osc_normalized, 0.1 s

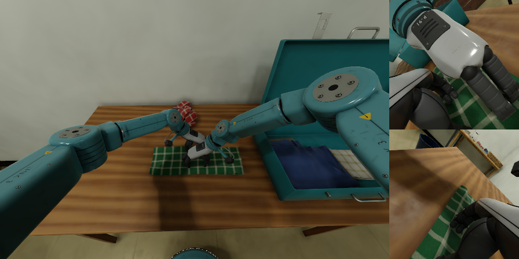R 479 -10 19, 0 0 -100, 0 100 0, 55, tips 15 11 124, 21 82 125, 4 82 125. L 551 -9 19, 0 0 -100, -1 100 0, 55, tips 15 -11 124, 21 -81 125, 4 -82 125. Base. Head 0 46. Camera 166 0 560, 70 0 -72, 0 -100 0

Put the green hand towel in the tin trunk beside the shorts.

[0.000, 0.000, -0.007, 0.000, 0.000, 0.000, -0.15, 0.000, 0.000, 0.000, 0.000, 0.000, 0.000, 0.000, 0.000, 0.000, 0.000, 0.000, -0.009, 0.000, 0.000, 0.000, -0.15, 0.000, 0.000, 0.000, 0.000, 0.000, 0.000, 0.000, 0.000, 0.000, 0.000, 0.000, 0.000, 0.000, 0.000]
